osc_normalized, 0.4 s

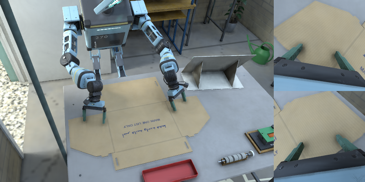R 781 -216 22, 51 -18 -84, -43 -90 -7, 110. L 785 339 21, 47 25 -85, 55 -84 5, 110. Base. Camera 1626 -222 1108, -67 21 -71, 27 96 3

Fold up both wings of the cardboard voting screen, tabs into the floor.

[-0.109, -0.170, -0.008, 0.000, 0.000, 0.000, -1.00, -0.113, -0.172, 0.016, 0.000, 0.000, 0.000, -1.00, 0.000, 0.000, 0.000]
